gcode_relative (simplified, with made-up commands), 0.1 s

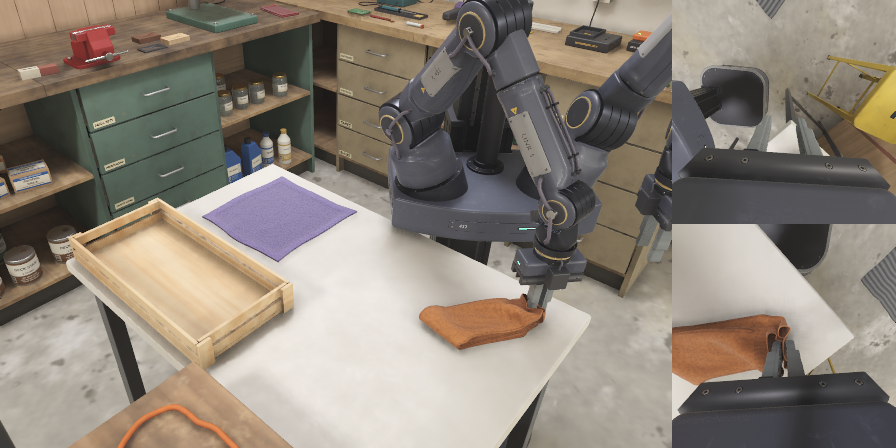R 408 25 832, 0 0 -100, -15 99 0, 8. L 367 211 943, -1 0 -100, 100 1 -1, 35. Base. Camera 1171 -321 1528, -82 -3 -57, -4 100 0

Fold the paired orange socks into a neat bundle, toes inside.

T1 G91 G1 X0.0 Y0.0 Z0.0 A0.0 B0.0 C0.0 S28.0
